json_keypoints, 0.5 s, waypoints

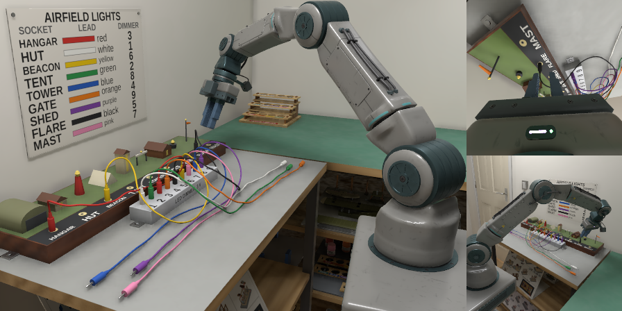R 611 -293 116, 22 38 -90, -87 49 0, 21. Base. Camera 138 847 426, 31 -90 -31, -94 -33 0
{"arm": {"points": [584.9, -339.2, 223.8, 628.5, -303.3, 116.0, 593.1, -283.4, 116.0]}, "base": [0.0, 0.0, 0.000]}

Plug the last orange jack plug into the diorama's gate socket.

{"arm": {"points": [516.8, -295.0, 249.6, 533.8, -306.2, 129.6, 495.6, -292.3, 129.8]}, "base": [0.0, 0.0, 0.001]}
